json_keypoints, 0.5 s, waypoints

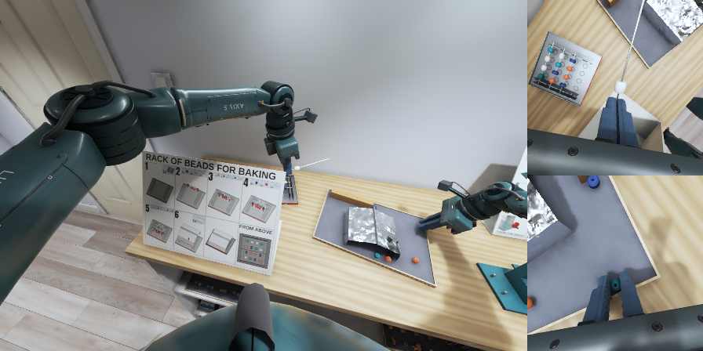R 460 -551 35, 26 29 -92, 75 -66 0, 15. L 534 -90 227, 4 -21 -98, -99 -16 0, 1. Base. Camera 114 -4 571, 76 -3 -65, -4 -100 0
{"right": {"points": [428.7, -586.5, 145.1, 446.5, -539.8, 34.6, 472.7, -563.0, 34.6]}, "left": {"points": [529.4, -65.3, 344.3, 523.4, -91.9, 227.0, 544.0, -88.6, 227.0]}, "base": [0.0, 0.0, 0.000]}

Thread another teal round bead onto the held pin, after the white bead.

{"right": {"points": [457.5, -543.5, 189.4, 468.5, -481.1, 86.3, 487.1, -505.1, 78.5]}, "left": {"points": [528.7, -65.2, 345.1, 523.5, -91.9, 227.8, 543.2, -88.6, 227.8]}, "base": [0.0, 0.1, 0.000]}
